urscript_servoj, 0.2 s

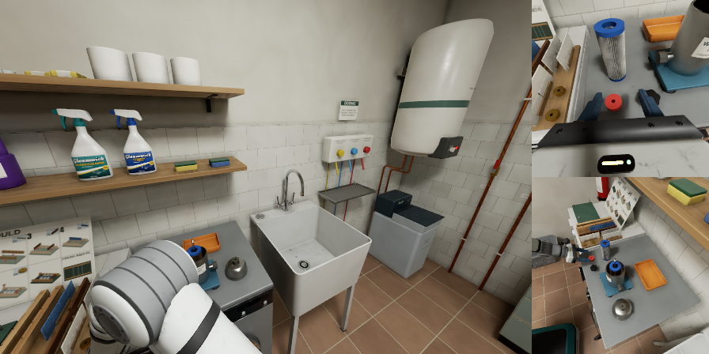R joints -55 40 109 -108 40 -36, 530 444 77, 82 12 -56, 14 -99 0, 65. Torso joints 498. Camera 13 127 721, 91 -23 -33, -25 -97 0
servoj([-0.9673, 0.6930, 1.9104, -1.8787, 0.6911, -0.6319])
rq_move(105)
set_torso([0.498])

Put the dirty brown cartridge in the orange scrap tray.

servoj([-0.9028, 0.6165, 1.9500, -1.8812, 0.6685, -0.6765])
rq_move(75)
